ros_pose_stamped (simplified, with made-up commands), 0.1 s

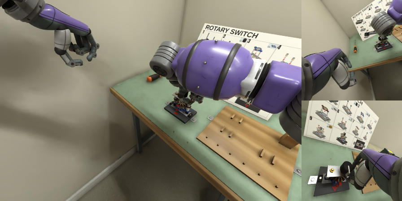R 563 49 64, 3 -4 -100, 61 -79 5, 0, tips 18 37 105, 19 57 108, 7 45 63, -10 42 56. L 400 335 235, 0 0 -100, -100 7 0, 7, tips 18 -31 107, 18 -63 108, 6 -43 74, -10 -40 66. Base. Head 25 42. Camera 180 35 394, 67 31 -67, 42 -91 0
right_pose: {position: {x: 0.5627, y: 0.0494, z: 0.0639}, orientation: {x: 0.946, y: 0.323, z: 0.009, w: 0.026}}
right_gripper: {position: 0.0000}
right_thumb: {thumb_x: 0.0176, thumb_y: 0.0369, thumb_z: 0.1054}
right_index: {index_x: 0.0188, index_y: 0.0575, index_z: 0.1076}
right_middle: {middle_x: 0.0067, middle_y: 0.0448, middle_z: 0.0630}
right_ring: {ring_x: -0.0100, ring_y: 0.0421, ring_z: 0.0557}
left_pose: {position: {x: 0.3998, y: 0.3347, z: 0.2352}, orientation: {x: -0.681, y: 0.733, z: 0.000, w: 0.001}}
left_gripper: {position: 0.0067}
left_thumb: {thumb_x: 0.0178, thumb_y: -0.0312, thumb_z: 0.1066}
left_index: {index_x: 0.0178, index_y: -0.0625, index_z: 0.1077}
left_middle: {middle_x: 0.0063, middle_y: -0.0434, middle_z: 0.0739}
left_ring: {ring_x: -0.0098, ring_y: -0.0403, ring_z: 0.0658}
base: {forward: 0.0000, left: 0.0000, turn_left: 0.000}
head: {pan: 0.436, tilt: 0.734}

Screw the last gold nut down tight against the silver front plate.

right_pose: {position: {x: 0.5630, y: 0.0484, z: 0.0588}, orientation: {x: 0.955, y: 0.296, z: 0.009, w: 0.025}}
right_thumb: {thumb_x: 0.0224, thumb_y: 0.0646, thumb_z: 0.0830}
right_index: {index_x: 0.0255, index_y: 0.0294, index_z: 0.0833}
right_middle: {middle_x: 0.0068, middle_y: 0.0448, middle_z: 0.0629}
right_ring: {ring_x: -0.0100, ring_y: 0.0422, ring_z: 0.0556}
left_pose: {position: {x: 0.4007, y: 0.3346, z: 0.2348}, orientation: {x: -0.681, y: 0.733, z: 0.000, w: 0.001}}
left_gripper: {position: 0.0066}
left_thumb: {thumb_x: 0.0177, thumb_y: -0.0313, thumb_z: 0.1066}
left_index: {index_x: 0.0181, index_y: -0.0631, index_z: 0.1076}
left_middle: {middle_x: 0.0063, middle_y: -0.0436, middle_z: 0.0739}
left_ring: {ring_x: -0.0098, ring_y: -0.0404, ring_z: 0.0655}
base: {forward: 0.0003, left: 0.0000, turn_left: 0.000}
